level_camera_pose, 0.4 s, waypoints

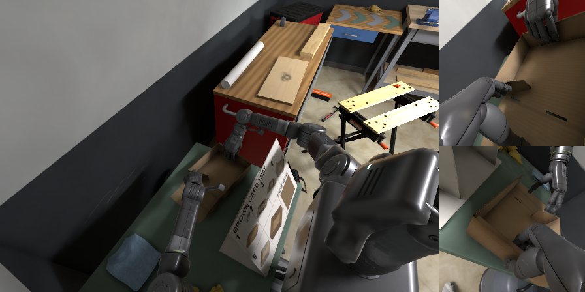R 57 861 655, 2 100 2, -60 3 -80, 4, tips 16 39 124, 20 58 125, 4 58 125, -12 57 121, -27 58 108. L -113 846 474, -2 99 12, 17 12 -98, 96, tips 15 12 123, 21 -106 124, 4 -106 125, -12 -107 122, -28 -105 102. Base. Camera 1689, -2 76 65, 100 2 0
R514715414502600502440503420004t500500500i500500500m500500500r500500500l500500500 L472712368498599512517512402096t500500500i500500500m500500500r500500500l500500500 B500500500

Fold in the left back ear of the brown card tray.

R514716414502600502440503420000t501517494i499488495m500494498r500499500 L473711372498599512516512402096i501498499l501500500
